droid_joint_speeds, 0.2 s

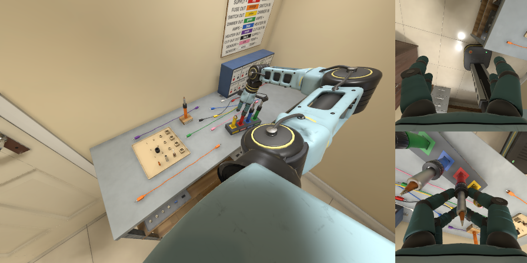R joints 69 113 -89 86 -76 69 45, 260 -657 133, 9 3 -100, -26 97 0, 16, tips 18 -16 129, 19 17 130, -19 5 126, -19 -5 126. L joints 136 67 -115 117 -67 98 -41, 391 268 328, 0 0 -100, 0 -100 0, 112, tips 19 66 131, 19 -66 131, -19 -66 131, -19 66 131. Torso joints 723. Base. Head -52 50. Camera 100 -62 619, 40 -51 -76, -78 -62 0

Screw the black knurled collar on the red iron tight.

[0.10, 0.00, -0.05, 0.01, -0.12, -0.01, 0.91, 0.99, 0.000, 0.000, 0.000, 0.000, 0.002, 0.005, 0.000, 0.000, 0.000, 0.000, 0.000, 0.000, 0.00, 0.00, 0.00, 0.00, 0.00, 0.00, 0.00, 0.00, 0.000, 0.000, 0.000, 0.000, 0.000, 0.000, 0.000, 0.000, 0.000, 0.000, 0.000, 0.000, 0.002, 0.000, 0.000, 0.00, 0.00, 0.00]
